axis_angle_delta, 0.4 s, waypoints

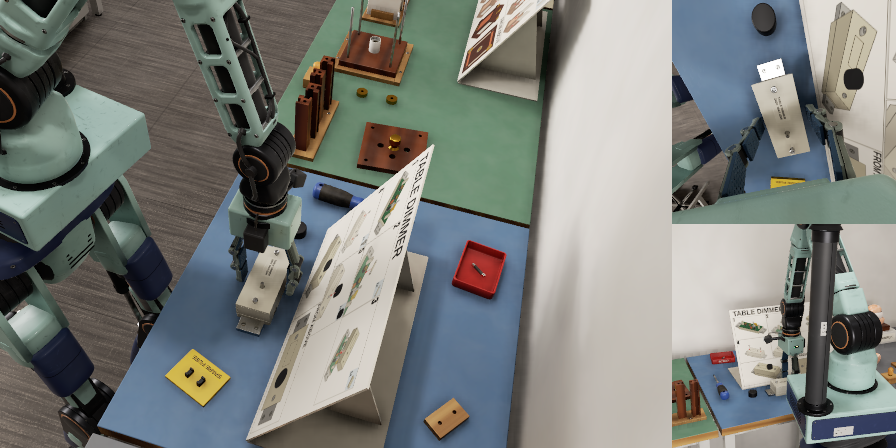R 379 85 891, 0 0 -100, 98 20 0, 74. Base. Camera 710 -442 1750, -25 61 -76, 89 46 7

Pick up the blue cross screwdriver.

position: 0.1 5.3 8.8; rotation: 0.05 -0.14 -0.99 21.2; gripper: 4.7
base: 0.0 0.0 0.0
